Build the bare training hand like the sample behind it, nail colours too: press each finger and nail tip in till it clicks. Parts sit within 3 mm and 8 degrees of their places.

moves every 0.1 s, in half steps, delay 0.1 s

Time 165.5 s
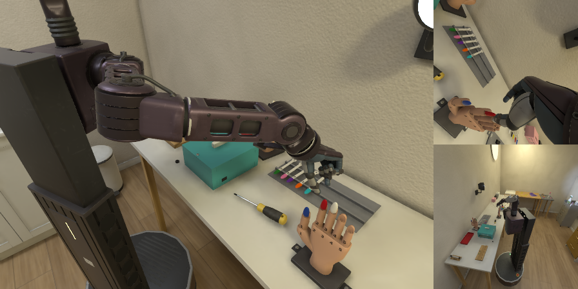C534 R546595356526592470571502570014t512521604i512559605m506536559r492534553l482533548e455540340

R434514598500446500500m500501503r500500502l500500501
R435518596500448500500l500500501
R434520598502448501500r500500501e479530493
R432520597502448501500l500500501e487536495
R435520596502446501500m500499501l501499501e496536495
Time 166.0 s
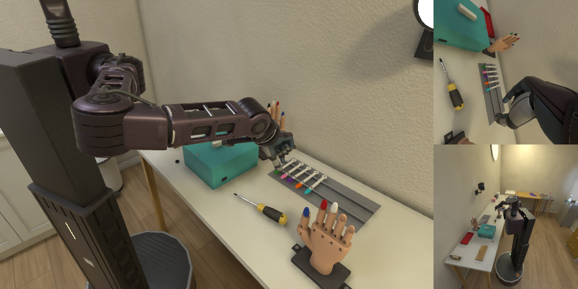C534 R529599381537592485532502595013t512521604i513557606m506537562r492534555l482534549e448546338

R435520596502446501500e505524498
R435524596502448501500e512522502
R435524596500448500500
R435522595500448500500e530520507
R435522595502448501500e541524513
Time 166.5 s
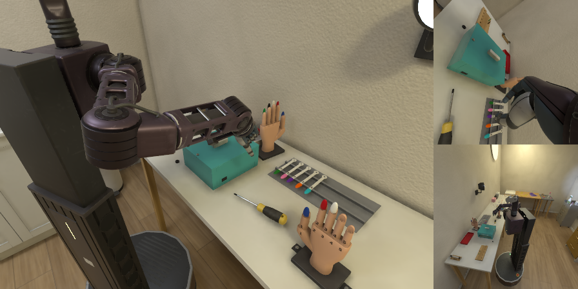C534 R510606409540592506480502598013t512521604i513557606m506536562r492534555l483533550e452551339

R437524596502448501500e551522516
R438524594500448500500e563514522
R437526596500448500500e574512531
R437524596501450503500e583512540
R438524594501450503500e591510554
